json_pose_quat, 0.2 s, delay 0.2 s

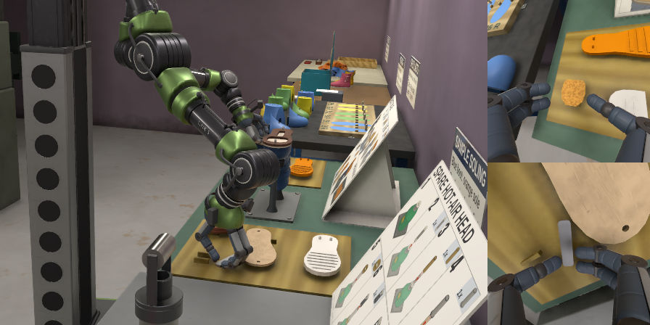R 380 -504 769, 0 0 -100, 81 -58 0, 18, tips 0 -18 129, 12 17 131, -12 17 131. L 475 351 841, 68 21 -71, -6 -94 -33, 49, tips 0 33 130, 12 -32 131, -12 -32 131. Base. Camera 425 -1624 1305, -1 96 -27, 100 2 5
{"right": {"position": [0.380, -0.504, 0.769], "rotation": [0.001, -0.889, -0.458, -0.002], "gripper": 0.018, "thumb": [0.000, -0.018, 0.129], "index": [0.012, 0.017, 0.131], "middle": [-0.012, 0.017, 0.131]}, "left": {"position": [0.475, 0.351, 0.841], "rotation": [0.145, -0.920, 0.086, -0.355], "gripper": 0.049, "thumb": [0.000, 0.033, 0.130], "index": [0.012, -0.032, 0.131], "middle": [-0.012, -0.032, 0.131]}, "base": [0.000, 0.000, 0.000]}

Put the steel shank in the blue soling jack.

{"right": {"gripper": 0.008, "thumb": [0.000, -0.013, 0.129], "index": [0.012, 0.012, 0.131], "middle": [-0.012, 0.012, 0.131]}, "left": {"index": [0.012, -0.032, 0.132], "middle": [-0.012, -0.032, 0.132]}, "base": [0.000, 0.000, 0.001]}
